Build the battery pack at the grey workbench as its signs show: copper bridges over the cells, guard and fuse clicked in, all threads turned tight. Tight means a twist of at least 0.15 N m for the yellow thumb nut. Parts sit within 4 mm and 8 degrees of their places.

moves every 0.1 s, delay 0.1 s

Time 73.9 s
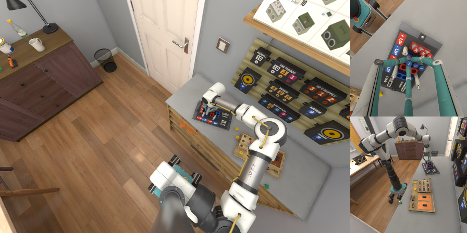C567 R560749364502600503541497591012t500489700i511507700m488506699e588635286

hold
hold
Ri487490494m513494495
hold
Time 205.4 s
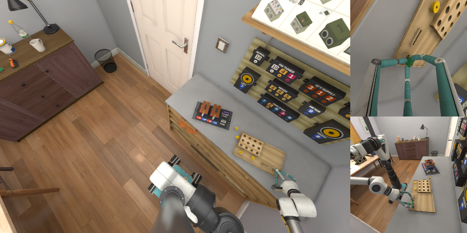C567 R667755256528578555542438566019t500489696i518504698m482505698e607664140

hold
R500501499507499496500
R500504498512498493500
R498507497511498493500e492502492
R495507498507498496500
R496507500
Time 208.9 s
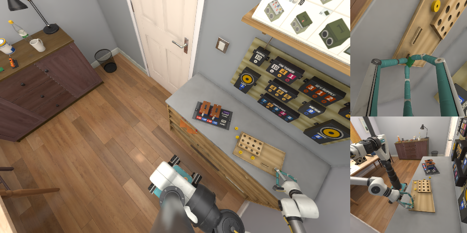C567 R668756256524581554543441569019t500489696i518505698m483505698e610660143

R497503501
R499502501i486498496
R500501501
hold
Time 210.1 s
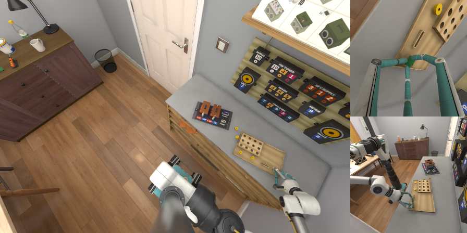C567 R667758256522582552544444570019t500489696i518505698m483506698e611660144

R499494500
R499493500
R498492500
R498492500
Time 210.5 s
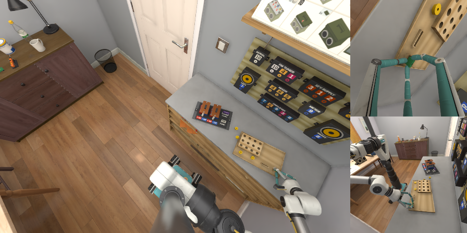C567 R667756256522583552544444570019t500489696i518505698m483505698e610660144

hold
hold
hold
hold
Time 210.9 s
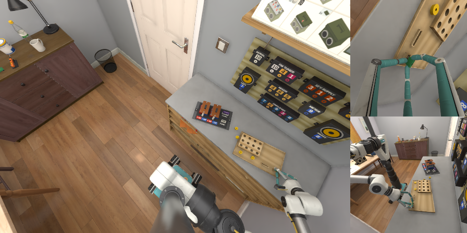C567 R667755256522583552544444570019t500489696i518505698m483505698e610660143

hold
hold
R498499500501499499500
R499501499505499495500
R498504498509498492500
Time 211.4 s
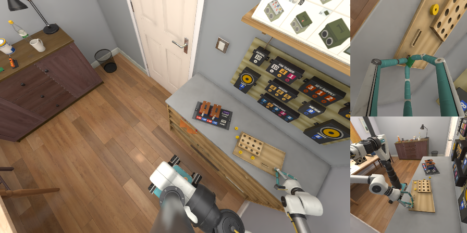C567 R667755256523582552543443570019t500489696i518505698m483505698e609660143

R496507497509498493500
R495507498
R496506500
R498504501
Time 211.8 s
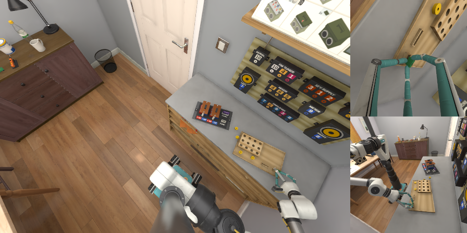C567 R667757256527576559538435566019t500489696i518505698m483505698e608660141

R499503501
R500501501
R499501500
hold
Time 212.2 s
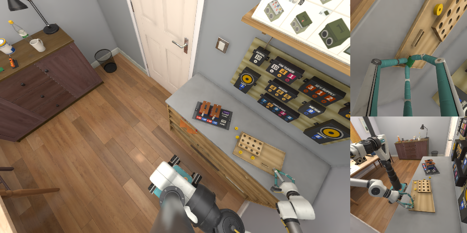C567 R667758256527576560538435566019t500489696i518505698m483505698e608660141

R498500500
hold
hold
hold
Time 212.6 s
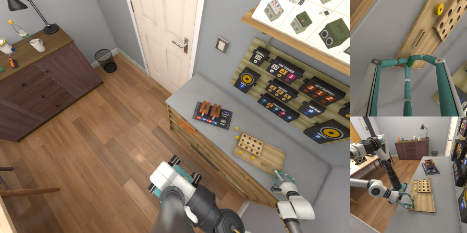C567 R667758256527576560538435566019t500489696i518505698m483505698e608660141

Ri487498497m512498497
Rt500496501i492501498m508501498
Rt500490502i498505500m501505500
Rt500488503i502507501m497506501
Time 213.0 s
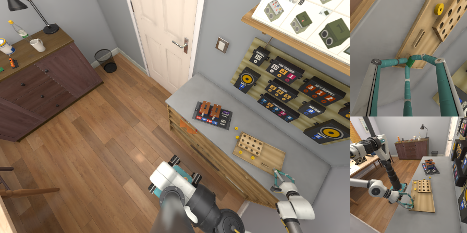C567 R667758256527576560538435566020t500488697i518505699m482505698e608660141

Ri502505501m497506501
Ri502503501m498504501
R498498500i501501500
R498492500t500497501m500500501
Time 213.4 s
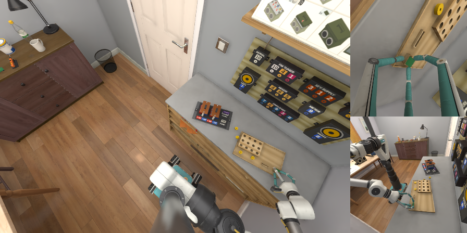C567 R667758256527576560538435566033t500478699i520512700m479512699e608660141

R498485500m500499500
R498478500
R497477500
R497483501t500501500
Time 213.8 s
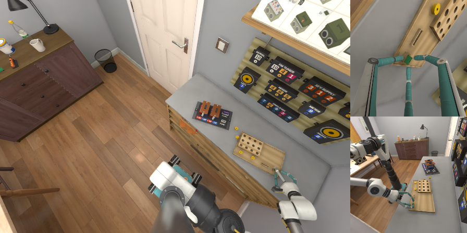C567 R667754256527575560538435566035t500476700i521512699m479512700e607659140

R498490500
hold
hold
hold
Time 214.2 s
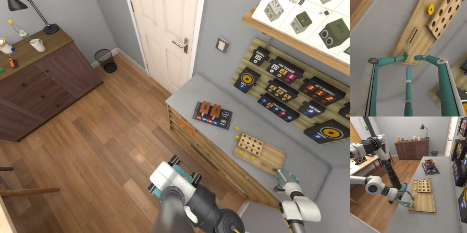C567 R667751256527576560538435566035t500477700i521512699m479512700e606658139

R500497503493501503500t500503499i499499500m501500500
R501495505486501507500t500505499i496497500m504498500
R502493509480501509500
R501492510477500511500t500501500i499499500m502499500
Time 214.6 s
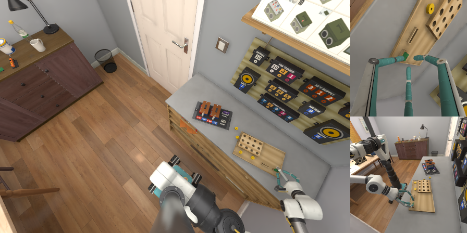C567 R668750256525581553541442570028t500480699i518510699m482511700e610659143

R501491509476500511500t500505499i494496498m506496498
R500491509476501512500t500501500i498499500m502499500
R501491509476501511500t500503499i495498499m504497499
R501492509475501511500t500498501i502501501m498501501
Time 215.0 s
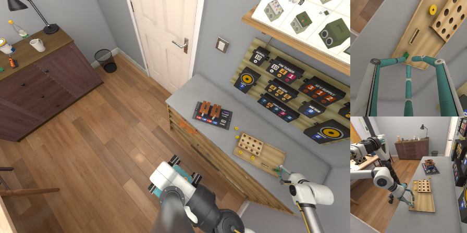C567 R668750257515593534546463581019t500484699i514508698m486508699e617661152

R502492509475501511500
R501493509477501510500
R500494507483501507500
hold
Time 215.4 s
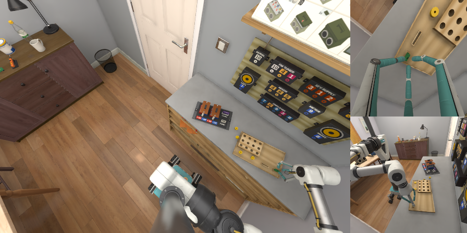C567 R668748258502600506550493586023t500482700i516509699m484509699e628664172

hold
hold
R499498499499500500500
hold
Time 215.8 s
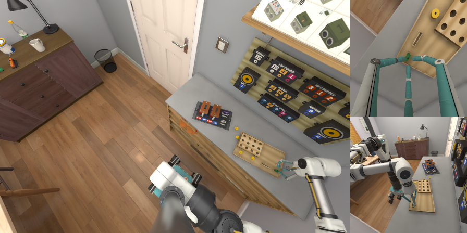C567 R668748259500600500550500586023t500482700i516509699m484509699e629664175

R499499500
R499500500
R499509499e501498502
R499518499e501502503
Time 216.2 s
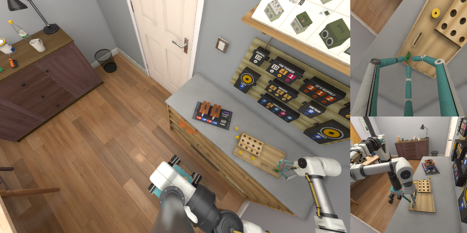C567 R668748258500600500550500586023t500482700i516509699m484509699e629664176

R499523499
R499523500
R499517500
hold
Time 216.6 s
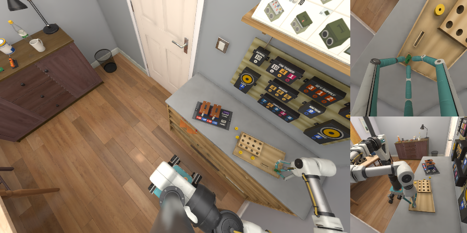C567 R668755258500600500550500586023t500482700i516509699m484509699e629665176

hold
Rt500503500i498499500m502499500
Rt500505500i496498500m504498500
Rt500505500i496498500m504498500
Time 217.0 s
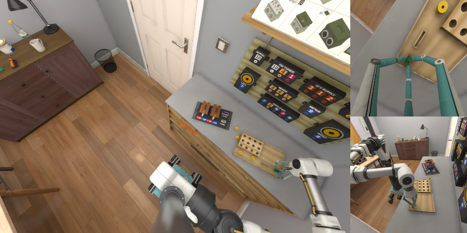C567 R668757258500600500550500586022t500483700i515509699m485509699e629665176

Rt500505500i496498500m504498500
Rt500505500i496498500m504497500
Rt500500499i499500500m504497500
Rm505497500
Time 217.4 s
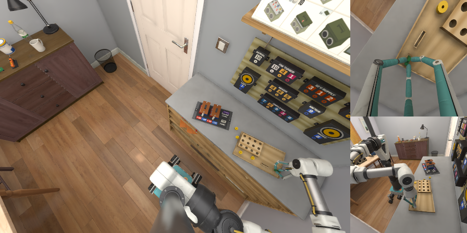C567 R668757258500600500550500586013t500488700i511507700m489507700e629665176

Rt500502499i499499499m502499499
Rt500509498i491494497m508495496
Rt500515495i484490493m515490492
Rt500518493i480488491m520487490
